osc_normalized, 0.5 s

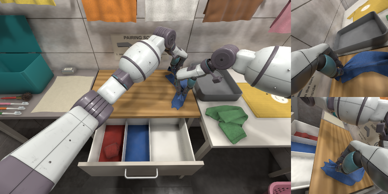R 682 -185 925, 0 0 -100, 46 89 0, 0, tips 22 46 155, 31 65 156, 5 61 155. L 877 -182 926, 12 7 -99, -49 87 0, 0, tips 21 -44 154, 30 -64 155, 5 -62 155. Base. Head 0 48. Camera 209 1 1409, 67 0 -74, 0 -100 0

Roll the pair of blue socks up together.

[0.000, -0.019, -0.087, 0.000, 0.000, 0.000, 1.00, 0.000, 0.000, 0.000, 0.000, 0.000, 0.000, 0.000, 0.000, 0.000, -0.001, -0.014, -0.087, 0.000, 0.000, 0.000, 1.00, 0.000, 0.000, 0.000, 0.000, 0.000, 0.000, 0.000, 0.000, 0.000, 0.000, 0.000, 0.000, 0.000, 0.000]
